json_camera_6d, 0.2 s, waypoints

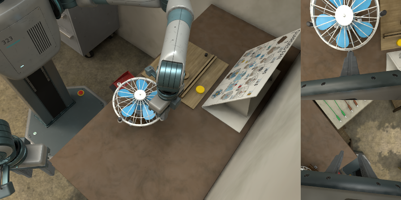R -315 205 694, -3 49 87, -100 7 -7, 51. L 49 59 899, -2 49 87, 64 -66 39, 0. Base. Camera 952, 3 -49 -87
{"right": {"position": [-0.315, 0.205, 0.694], "rotation": [0.090, 0.869, -0.486, -0.996, 0.065, -0.067], "gripper": 0.051}, "left": {"position": [0.049, 0.059, 0.899], "rotation": [-0.768, -0.565, 0.301, 0.640, -0.662, 0.391], "gripper": 0.000}, "base": [0.000, 0.000, 0.000]}

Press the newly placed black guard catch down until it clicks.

{"right": {"position": [-0.314, 0.205, 0.694], "rotation": [0.089, 0.864, -0.495, -0.996, 0.064, -0.068], "gripper": 0.051}, "left": {"position": [0.050, 0.070, 0.916], "rotation": [-0.761, -0.577, 0.297, 0.648, -0.653, 0.393], "gripper": 0.000}, "base": [0.000, 0.000, 0.000]}
